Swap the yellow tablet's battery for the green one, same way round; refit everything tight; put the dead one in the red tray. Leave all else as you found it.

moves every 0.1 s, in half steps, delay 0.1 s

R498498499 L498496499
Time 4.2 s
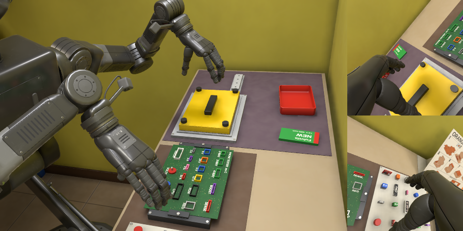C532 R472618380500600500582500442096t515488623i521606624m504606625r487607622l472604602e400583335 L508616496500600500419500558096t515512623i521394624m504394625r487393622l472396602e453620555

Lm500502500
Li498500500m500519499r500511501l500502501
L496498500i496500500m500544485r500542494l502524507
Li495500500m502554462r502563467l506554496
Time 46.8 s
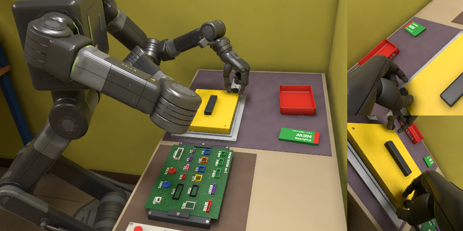C532 R492646489504599485600497507013t515528624i515567625m506543574r490540566l478539560e490598420 L537646522491598482417502556014t513475625i515434626m506456574r490460566l478461559e462629583

R496498429 L544496549t501500500
R460500448t494502500 L567498519i499505499
R450502500t493505499e499518518 L541500468i500508499
R464500553e519526572 L495498435i500502500
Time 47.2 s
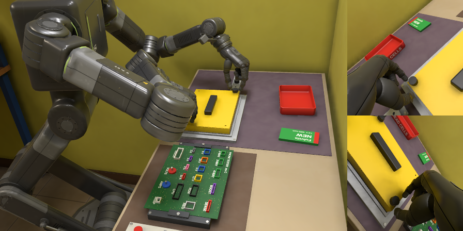C532 R493645479504599485600497506014t517526625i515566625m506543574r490540566l478539560e486595408 L542646529491598482417502556013t515472625i515432626m506456574r490460566l478461559e463626586

R501498569e524516577 L455498450
R536498552e517498539 L434500484
R549498495e503480479 L454498529t509492499
R535498441e484472430 L502498563t502498500
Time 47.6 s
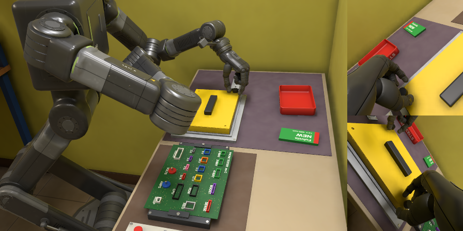C532 R492646489504599485600497506013t515527624i515567625m506543574r490540566l478539560e490598419 L537646522491598482417502556015t513475625i515434626m506456574r490460566l478461559e462629584

R497498430e474482426 L544498549
R460500448t494502500e478502461 L567498519i498505498
R449500502t493506499 L542500469i499508498
R463500555t498502500 L495498435i500502500
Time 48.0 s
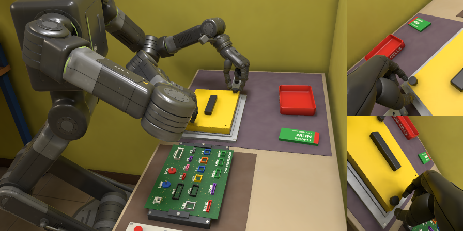C532 R493646479504599485600497506014t516526625i515566625m506543574r490540566l478539560e487595408 L542646529491598482417502556013t515473625i515433626m506456574r490460566l478461559e463626587

R501498569 L455498450
R536498552t501500500 L434498484i500499500
R549498495e504476480 L456498530t509492499
R535498441e486466431 L502498563t502498500
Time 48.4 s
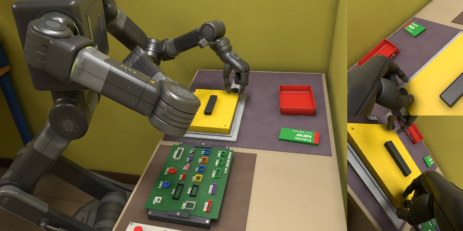C532 R492646489504599485600497506012t514528624i515567625m506543574r490540566l478539560e489599419 L537646522491598482417502556014t514475625i515434626m506456574r490460566l478461559e462629584

R497498430e477478426 L542498548
R460500448t494502500e479502459 L567500519t499500500i499505499
R450502504t493505499e498524520 L541500468i500508499
R463500555t498501499e517532573 L496498434i500502500
